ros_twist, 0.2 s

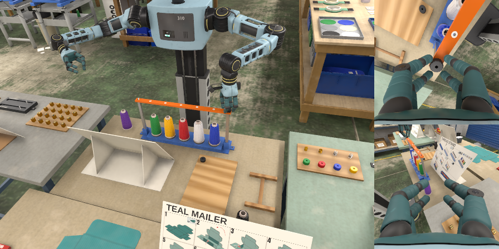R 363 -477 342, 43 81 -40, 88 -47 0, 28, tips 18 -22 131, 19 22 131, -19 22 131, -19 -22 131. L 441 342 258, 0 0 -100, -89 -46 0, 20, tips 18 21 132, 19 -15 131, -19 -15 131, -19 16 131. Base. Camera 1393 500 968, -72 -27 -64, -30 95 -7

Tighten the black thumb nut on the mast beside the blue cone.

right_twist: {linear: {x: 0.002, y: 0.000, z: -0.001}, angular: {x: 0.00, y: 0.00, z: 0.00}}
right_gripper: {position: 0.028}
right_thumb: {thumb_x: 0.000, thumb_y: 0.000, thumb_z: 0.000}
right_index: {index_x: 0.000, index_y: 0.000, index_z: 0.000}
right_middle: {middle_x: 0.000, middle_y: 0.000, middle_z: 0.000}
right_ring: {ring_x: 0.000, ring_y: 0.000, ring_z: 0.000}
left_twist: {linear: {x: 0.002, y: -0.001, z: -0.002}, angular: {x: 0.00, y: 0.00, z: 1.87}}
left_gripper: {position: 0.015}
left_thumb: {thumb_x: 0.001, thumb_y: -0.017, thumb_z: -0.003}
left_index: {index_x: 0.000, index_y: 0.000, index_z: 0.000}
left_middle: {middle_x: 0.000, middle_y: 0.000, middle_z: 0.000}
left_ring: {ring_x: 0.000, ring_y: -0.006, ring_z: 0.001}
cmd_vel: {linear: {x: 0.000, y: 0.000}, angular: {z: 0.00}}
